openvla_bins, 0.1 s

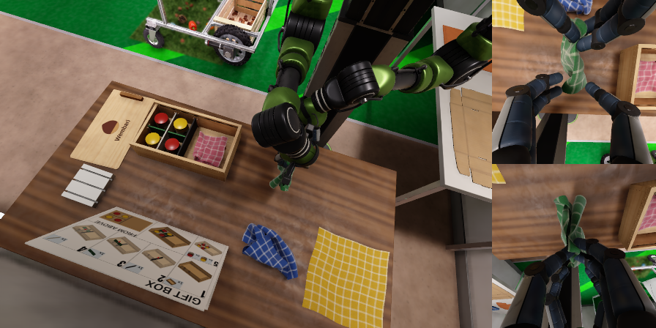R 128 -5 645, 1 20 98, -94 -34 8, 0, tips 0 -6 146, 12 8 147, -12 6 148. L 152 -63 682, -18 66 73, -94 -34 8, 34, tips 0 26 146, 12 -25 146, -12 -25 147. Base. Camera 813, 7 -41 -91

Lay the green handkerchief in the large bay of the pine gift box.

128 128 128 128 128 128 0 128 128 128 128 128 128 128 128 128 128 129 130 125 127 130 70 128 128 128 128 128 128 128 128 128 128 128 128
